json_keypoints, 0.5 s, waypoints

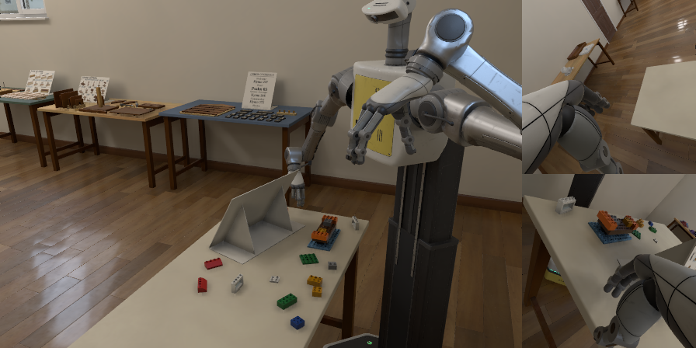R 43 -681 45, 1 0 -100, 27 96 0, 56, tips 13 15 134, 25 87 136, 7 87 135, -11 43 71. L 402 449 667, 0 0 -100, -100 0 0, 104, tips 9 10 133, 25 -112 135, 6 -113 135, -11 -113 131. Base. Camera 885 1118 917, -32 -88 -34, -94 34 -2
{"right": {"points": [42.1, -681.1, 164.7, 33.1, -717.5, 44.6, 53.2, -644.6, 44.8], "thumb": [12.7, 14.8, 133.7], "index": [25.3, 86.5, 135.5], "middle": [6.7, 86.9, 135.1], "ring": [-10.6, 43.2, 71.1]}, "left": {"points": [401.6, 448.7, 787.0, 340.0, 448.6, 666.8, 463.7, 448.6, 667.1], "thumb": [8.8, 10.0, 133.1], "index": [24.9, -112.4, 134.9], "middle": [6.5, -112.6, 135.3], "ring": [-11.3, -113.2, 131.3]}, "base": [0.0, 0.0, 0.000]}

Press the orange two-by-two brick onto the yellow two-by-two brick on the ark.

{"right": {"points": [103.8, -685.9, 171.8, 113.0, -722.3, 51.7, 95.7, -648.7, 51.9], "thumb": [12.2, 15.0, 133.7], "index": [25.3, 86.6, 135.5]}, "left": {"points": [402.1, 448.8, 786.7, 340.7, 448.6, 666.5, 464.4, 448.6, 666.9]}, "base": [0.2, -0.2, 0.000]}
